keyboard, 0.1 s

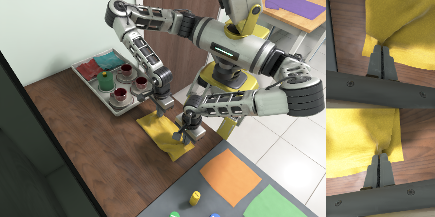R 23 725 586, 1 100 0, -61 0 79, 2. L 128 724 450, 0 100 0, -61 0 79, 2. Base. Camera 750, 4 76 65, 100 -5 0

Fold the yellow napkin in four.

R> d1 f3 w1 z2 L> d2 f3 z2
